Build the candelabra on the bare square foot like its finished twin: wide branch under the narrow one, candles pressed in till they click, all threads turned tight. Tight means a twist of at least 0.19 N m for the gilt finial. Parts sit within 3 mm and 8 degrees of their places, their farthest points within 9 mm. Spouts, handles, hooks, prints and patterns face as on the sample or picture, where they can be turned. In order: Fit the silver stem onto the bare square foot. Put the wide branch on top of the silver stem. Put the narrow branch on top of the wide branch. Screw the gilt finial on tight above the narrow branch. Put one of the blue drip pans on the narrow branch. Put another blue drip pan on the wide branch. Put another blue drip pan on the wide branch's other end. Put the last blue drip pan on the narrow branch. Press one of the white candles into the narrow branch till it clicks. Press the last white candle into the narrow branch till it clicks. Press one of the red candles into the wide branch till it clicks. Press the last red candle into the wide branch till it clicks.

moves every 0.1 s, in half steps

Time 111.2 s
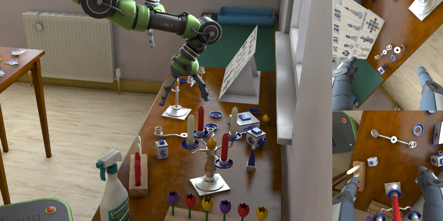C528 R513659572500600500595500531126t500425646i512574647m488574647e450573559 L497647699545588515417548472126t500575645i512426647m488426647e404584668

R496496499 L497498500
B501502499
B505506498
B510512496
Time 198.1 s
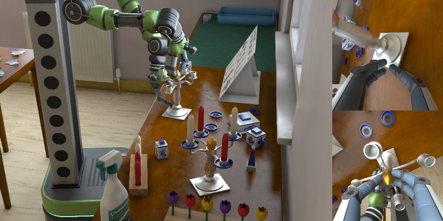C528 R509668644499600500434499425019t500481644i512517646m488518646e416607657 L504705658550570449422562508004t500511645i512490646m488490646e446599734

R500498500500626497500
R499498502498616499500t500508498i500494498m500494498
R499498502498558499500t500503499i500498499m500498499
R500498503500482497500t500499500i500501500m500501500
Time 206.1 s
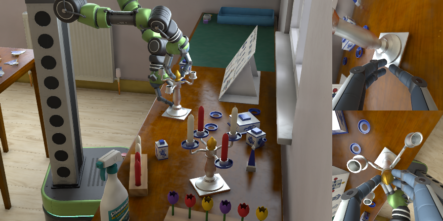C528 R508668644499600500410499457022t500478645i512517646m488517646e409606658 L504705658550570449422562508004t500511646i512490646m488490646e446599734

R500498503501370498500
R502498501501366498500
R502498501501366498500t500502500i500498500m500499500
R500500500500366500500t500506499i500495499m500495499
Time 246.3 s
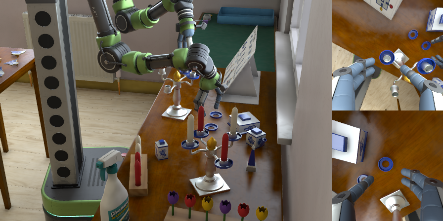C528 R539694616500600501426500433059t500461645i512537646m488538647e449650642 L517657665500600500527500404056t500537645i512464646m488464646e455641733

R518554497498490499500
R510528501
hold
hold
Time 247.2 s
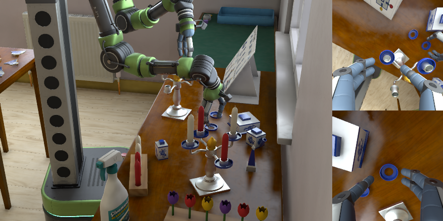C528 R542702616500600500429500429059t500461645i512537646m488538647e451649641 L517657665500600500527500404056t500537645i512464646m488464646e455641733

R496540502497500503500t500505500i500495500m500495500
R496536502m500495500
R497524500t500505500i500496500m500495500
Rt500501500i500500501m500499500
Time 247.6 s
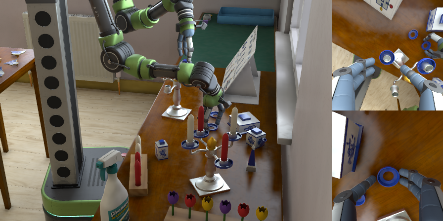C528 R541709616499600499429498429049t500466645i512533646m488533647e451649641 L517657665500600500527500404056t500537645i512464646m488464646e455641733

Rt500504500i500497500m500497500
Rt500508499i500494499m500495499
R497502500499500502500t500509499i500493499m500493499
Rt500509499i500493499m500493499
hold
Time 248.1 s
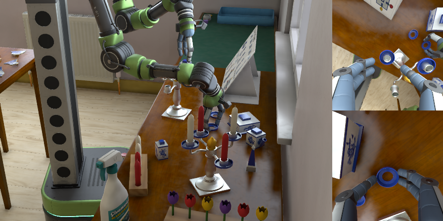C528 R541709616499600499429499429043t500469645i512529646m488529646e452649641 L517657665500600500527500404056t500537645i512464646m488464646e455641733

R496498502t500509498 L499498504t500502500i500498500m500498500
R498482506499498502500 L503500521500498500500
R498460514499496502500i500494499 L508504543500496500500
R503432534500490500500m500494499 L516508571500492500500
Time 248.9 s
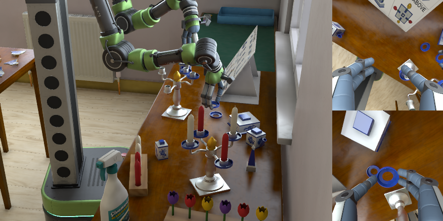C528 R543689630499600498441498419042t500470645i512530646m488529647e453649644 L524660689500600499534500406059t500539645i512463646m488462646e453645743

R510406591500470500500 L529516621500488500500
R510406591502470501500 L529516621500488500500
R510408594502470501500 L528516622500488500500
R507412597502470501500 L530516624501488498500
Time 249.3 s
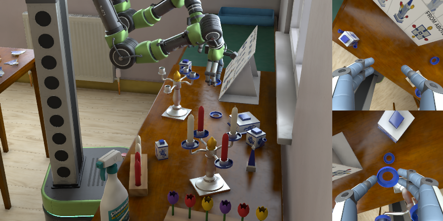C528 R545672647499600498457498410042t500470645i512530646m488529647e458647647 L530663710500600499541499409059t500539645i512463646m488462646e450647752

R506416602501468498500 L531516622501490498500
R505424606501466498500 L531516622501490498500
R503432612503466500500 L529516621502488501500
R501444618504466498500 L529516621502488501500
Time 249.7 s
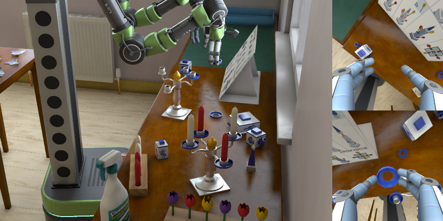C528 R547659666500600499477499403042t500470645i512530646m488529647e466645651 L536666732500600499548499412059t500539645i512463646m488462646e450648759

R498458621504466495500 L529516621502488501500
R494474625504466495500 L529516621501488498500
R490486627503466497500 L529514621501488498500
R486492629501464498500 L529514621501488498500
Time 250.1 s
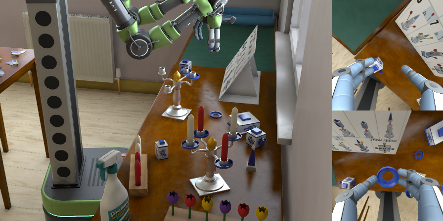C528 R546654689503600500498500400042t500470645i512530646m488529647e470642659 L542670754500600499554499416059t500539645i512463646m488462646e452648764

R483498629501464498500 L529514621500490500500
R479498628503464500500 L531516619500490500500
R477500627502464501500 L531516619503488500500
R473498626502464501500 L529516618503488500500
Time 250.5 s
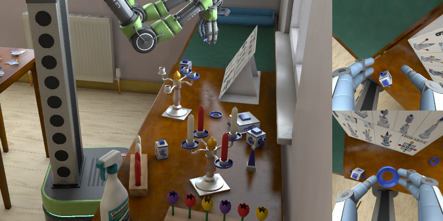C528 R544655709502600501518501402042t500470645i512530646m488529647e473640668 L547672773500600499559499419059t500539645i512463646m488462646e457646771

R473498626499464502500 L529514618501488498500
R470498626499464502500 L526514610500490500500
R470498623497464503500 L525512599501490498500
R469498615499468502500 L520508576501492498500
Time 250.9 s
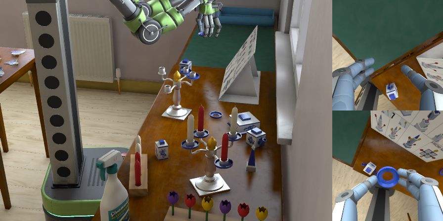C528 R538655735501600499542499409042t500470645i512530646m488529647e476635679 L553676796500600499565499424059t500539645i512463646m488462646e462642779

R472498602499472502500 L512506554501494498500
R477498580500480500500 L506502531
R483496558500486500500
R490498531
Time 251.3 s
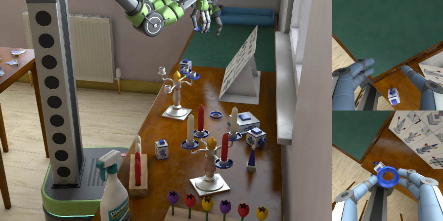C528 R535654750500600498553499415042t500470645i512530646m488529647e478630688 L554676802500600499566499425059t500539645i512463646m488462646e464640782

R495498512
R497498500
R497498497503500500500
hold
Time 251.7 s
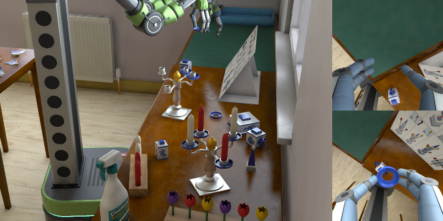C528 R535654750500600499554499416042t500470645i512530646m488529647e478629689 L554676801500600499566499425059t500539645i512463646m488462646e464640782

hold
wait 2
R498498496 L498496496
R499498494
L498496496
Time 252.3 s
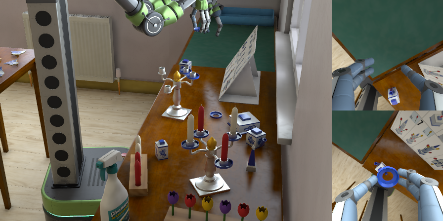C528 R535654750500600500554500416042t500470645i512530646m488529647e478630689 L554676801500600499566499425059t500539645i512463646m488462646e464640782

R498498496
hold
hold
B499498498
B497491492
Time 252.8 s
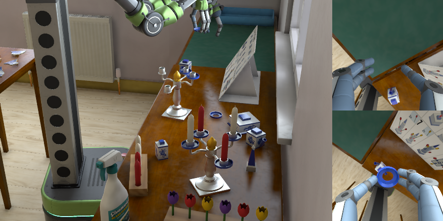C528 R535655749500600499553499415042t500470645i512530646m488529647e477630688 L555676800500600499566499425059t500539645i512463646m488462646e464640781

B494480483
R496496492500500500500 B490469473
B487460465
B484453458
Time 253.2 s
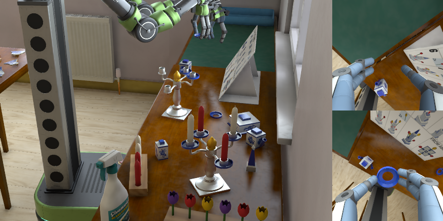C528 R534654722500600499545499411042t500470645i512530646m488529647e472630670 L558676771500600499559499419059t500539645i512463646m488462646e466640764

B481447453
L497498500 B479442448
B478439445
B478438444
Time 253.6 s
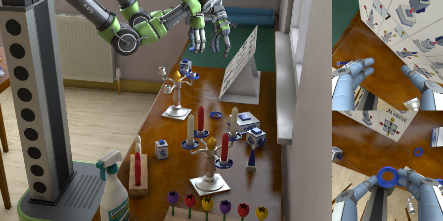C528 R526654675500600499531499405042t500470645i512530646m488529647e458630635 L558676720500600499545499411059t500539645i512463646m488462646e466640729

B478439444
B478441446
B480444449
L497498503500500500500 B482449454
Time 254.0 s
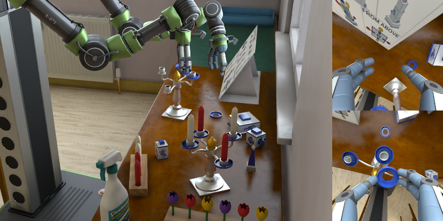C528 R510654630500600499515499401042t500470645i512530646m488529647e437630601 L549676668500600500530500405059t500539645i512463646m488462646e460640692

B485456461
B488464468
B491473476
R502500504 B494484485
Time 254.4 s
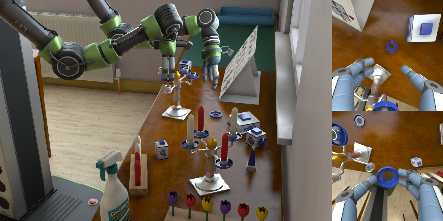C528 R498654605500600500506500400042t500470645i512530646m488529647e421630582 L540676641500600500522500402059t500539645i512463646m488462646e454640669

B498494494
hold
hold
hold
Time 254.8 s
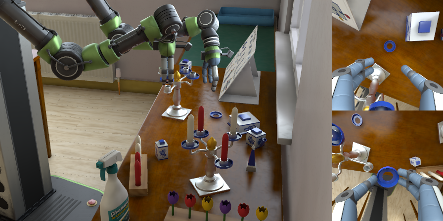C528 R499655606500600499505499400042t500470645i512530646m488529647e419630580 L541676641500600499521500402059t500539645i512463646m488462646e453640667

hold
hold
hold
hold
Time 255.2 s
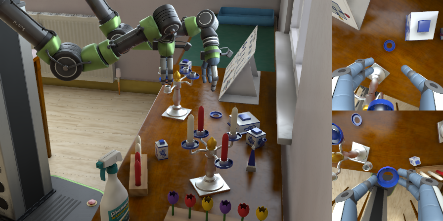C528 R498654605500600499505499400042t500470645i512530646m488529647e419630580 L540676640500600500521500402059t500539645i512463646m488462646e453640667

hold
hold
hold
hold
R498506512500498500500 L501516498
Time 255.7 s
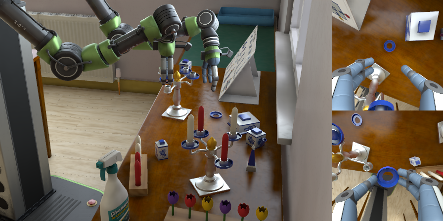C528 R498654605500600499505499400042t500470645i512530646m488529647e419630580 L540676640500600500521500402059t500539645i512463646m488462646e453640667

R501514527500494500500 L508536499
R503524547500492500500 L517564498
R504530558501490498500 L523580498
R504534561501490498500 L523588498
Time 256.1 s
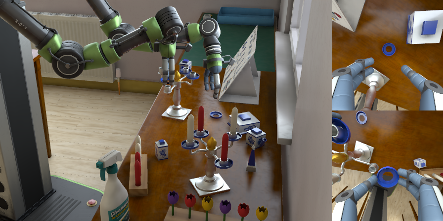C528 R499658612500600499510499400042t500470645i512530646m488529647e419629583 L543686640499600500521500402059t500539645i512463646m488462646e454639667

R503532559501490498500 L523584498501500498500
R502526548501492498500 L518566497
R502518535501494498500 L513548497
R499510520 L504526498
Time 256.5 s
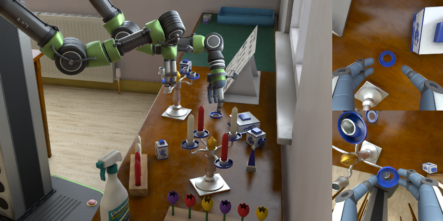C528 R500664621500600500515500401042t500470645i512530646m488529647e420628587 L547699640499600500521500402059t500539645i512463646m488462646e458637667

L501510498
hold
hold
hold
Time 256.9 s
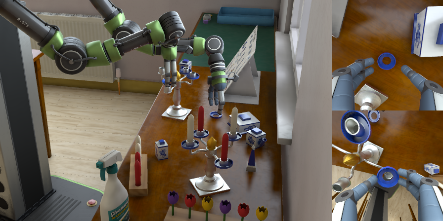C528 R500664623500600500516500401042t500470645i512530646m488529647e420628587 L548701639500600500521500402059t500539645i512463646m488462646e458637667

R494504495 L497514500
R491512492497498500500 L497532500503500500500t500496500i500504500m500504500
R491516495 L497540500t500495500i500505500m500505500
R494516498 L496536499503500500500
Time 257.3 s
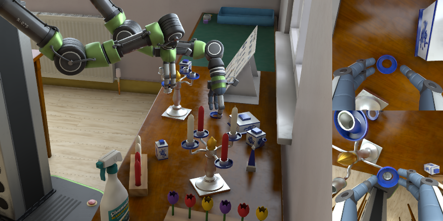C528 R499667622500600499516499401042t500470645i512530646m488529647e419628587 L548707640500600501521501402052t500535645i512466646m488466646e459636666

R496518499 L496524499t500495500i500505500m500505500
R497524497 Lt500496500i500504500m500505500
R497526497 Li500502500m500502500
R498524499 Lt500493499i500504499m500504499
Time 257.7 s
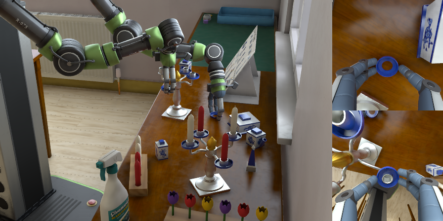C528 R499671622500600499516499401042t500470645i512530646m488529647e419629587 L548709639500600501521501402046t500532645i512469646m488469646e459636666

Lt500491498i500506499m500506499
R497506500
Lt500492498i500506499m500507499
Lt500492499i500506499
hold
Rt500506500i500495499m500495499 L497496500
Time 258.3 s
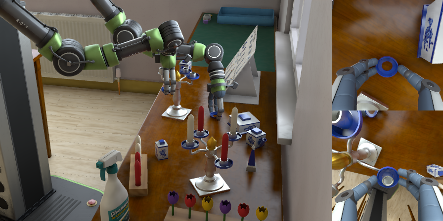C528 R499672622500600498516498401042t500470645i512530646m488529647e418629587 L548709639500600501521501402043t500530645i512471646m488470646e459636666

R497500497t500502500i500498500m500498500 L495478503
R497498497t500499500i500501500m500501500 L494454508502496501500
Rt500498500i500502500m500502500 L487424518500492500500
R497496497t500497500i500504500m500504500 L477404530500486500500
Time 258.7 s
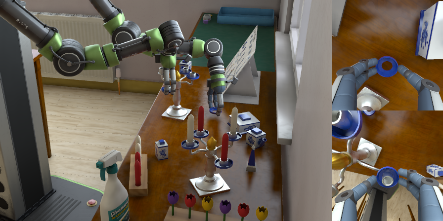C528 R500672622500600499516499401045t500468645i512531646m488531647e418629587 L547702641500600502523502403043t500530645i512471646m488470646e457638667

R497478497t500496500i500505500m500505500 L470390543500482500500
R495456493500502500500t500504500i500496500m500495500 L466386547500478500500
R491436477501510498500t500511500i500488500m500488500 L465382549500476500500
R486430452501520498500i500488500 L463382550502474501500
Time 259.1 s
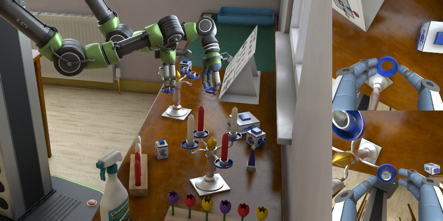C528 R499666620500600499514499401041t500470645i512529647m488528647e419629586 L542682649500600501535501406043t500530645i512471646m488470646e450642670

R477440421500530500500t500501500i500499500m500499500 L461382550502474501500
R471456400502538501500t500505499i500497499m500496499 L455384551500474500500
R469476393502542501500t500500501i500499500m500499500 L445390550499474502500
R468488395500544500500t500504499i500496499m500496499 L431402549499472502500
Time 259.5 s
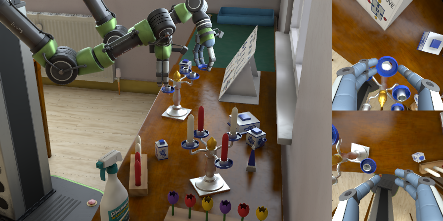C528 R495657604500600500493500400029t500476645i512523646m488522646e414634579 L534662658500600501550501413043t500530645i512471646m488470646e447643673

R470498399500544500500t500505499i500495499m500495499 L409432534499476502500
R470504402500544500500t500501500i500501500m500499500 L389466514502482501500
R471508403500544500500t500502500i500499500m500499500 L381496484502492501500
R470512405500542500500t500499501i500500501m500501501 L380512460
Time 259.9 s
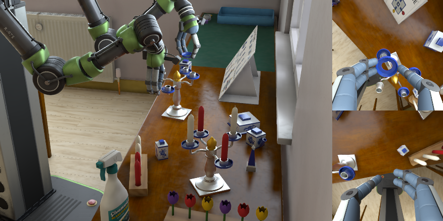C528 R490658587500600500466500406025t500479645i512522646m488520646e406640572 L516653662500600501560501420043t500530645i512471646m488470646e436648674

R472518406500542500500t500501500i500499500m500499500 L390518448499506502500
R473522407500544500500t500505499i500496499m500496499 L404518446499508502500
R473526407500544500500t500501500i500499500m500499500 L426516454500510500500
R473528407500544500500t500499501i500500501m500501501 L446512465500508500500
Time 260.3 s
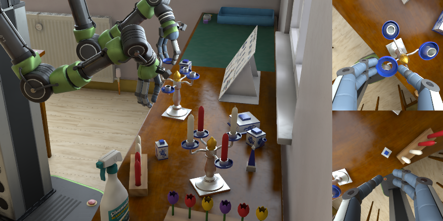C528 R485662570500600501442501419020t500482644i512519646m488518646e398644567 L499657653500600501557501418043t500530645i512471646m488470646e419652672

R473532407500542500500 L467506480
R473536407497542500500
R475538411497540500500m500501500 L495500496499502502500
R477538418498536499500 L498500499
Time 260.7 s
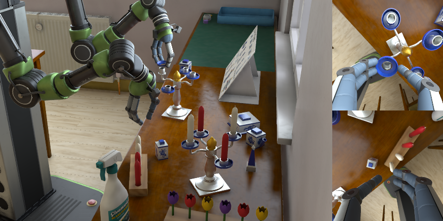C528 R480668553500600500422500437023t500479646i512520647m488520647e391646564 L495658650500600501555500417043t500530645i512471646m488470646e416653672

R480532434500528500500
R483524449500520500500
R489514473498512499500
R495506488
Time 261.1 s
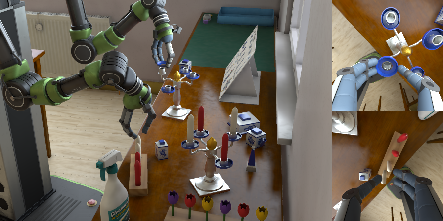C528 R478673543500600501415500448024t500479646i512520647m488520647e386648562 L495658650499600500555501416043t500530645i512471646m488470646e416653672

hold
hold
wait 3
R497498503
hold
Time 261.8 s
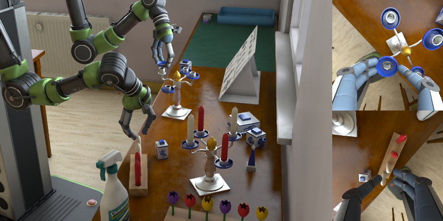C528 R478673543501600500414501449024t500479646i512520647m488520647e386648562 L495658650499600500555501416043t500530645i512471646m488470646e416653672

R499498502
hold
hold
R497516500500500503500 L493504496t500490498i500508499m500509499
R496534502 L489510494503500500500
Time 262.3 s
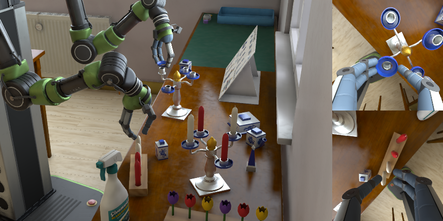C528 R478674543500600500414500449024t500479646i512520647m488520647e386648562 L495658650499600500555501416043t500530645i512471646m488470646e416653672

R496558502 L491514492t500489497m500510498
R497570500 L494516495t500490498m500509498
R497578500 L497520500t500492498i500507499m500508498
R497576500t500505500i500495500m500495500 L497526500t500493499i500506499m500507499
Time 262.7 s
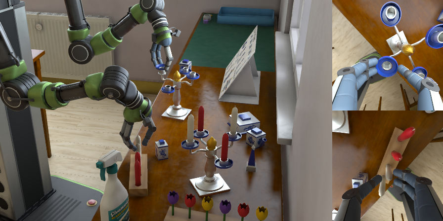C528 R477686543499600500414499449024t500479646i512520647m488520647e384649564 L494661649499600502555502416042t500530645i512471646m488470647e413653672

R497562500 L499526502
R497546500t500506500i500494500m500495500 L497524500t500493499m500506499
R497526500t500506500i500494500m500494500 Lt500493499i500505499
Rt500506500i500494500m500495500 Lt500494499
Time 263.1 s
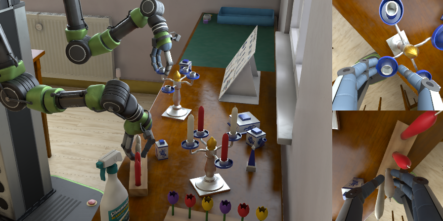C528 R477695543499600500414499449011t500486646i512514647m488515647e382649564 L494665649499600501555502416043t500530645i512471646m488470647e410653672

Rt500506500i500494500m500494500 L497502500i500504499m500505499
Rt500500499i500499500m500494500
Rt500505497i500495498m500496498
Rt500514493i500489495m500491495
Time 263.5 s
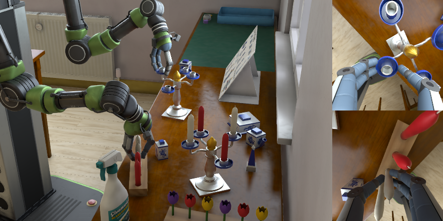C528 R477695543499600500414500449007t500487646i512512647m488511647e382649564 L494665649500600501555501416043t500530645i512471646m488470647e410653672

R500500500t500520490i500485493m500487493 Lt500493498i500505499m500506498
R500496500t500516493i500488495m500490495 Lt500494499i500504499m500505499
R500478500t500514494m500489496 L499500502t500498500i500501500m500502500
R499454502 Lt500501500i500499500m500499500
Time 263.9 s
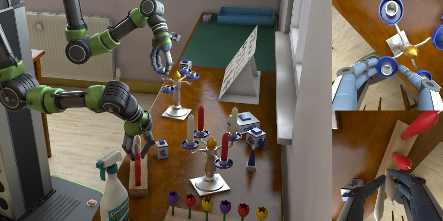C528 R477695543499600500414500449004t500490644i512511646m488511646e382649564 L494665649499600501555502416043t500531645i512470646m488470646e410653672

R499426502 Lt500502500i500498500m500498500
R499404502 L497496500t500504500i500497500m500497500
R500386503 L496480499t500504500i500495500m500496500
R502376507500498500500t500515494i500488495m500488495 L490464497t500496500i500504500m500504500
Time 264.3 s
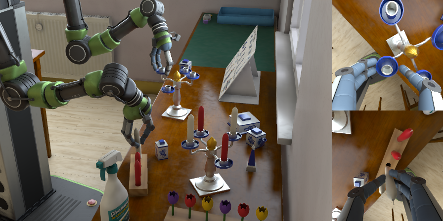C528 R477679543500600500414500449004t500489645i512511646m488511647e385648563 L494665649499600502555502416050t500534645i512467646m488467646e411653672

R507376519500496500500t500517492i500486494m500486494 L465464486500508500500t500489500i500511500m500512500
R512380533500492500500t500518491i500484493m500485493 L438478472500516500500t500488500
R520390554500488500500t500519490m500484492 L420498452498526499500t500497500i500502500m500503500
R526402571500482500500 L422512435498530499500t500489497i500509498m500508498
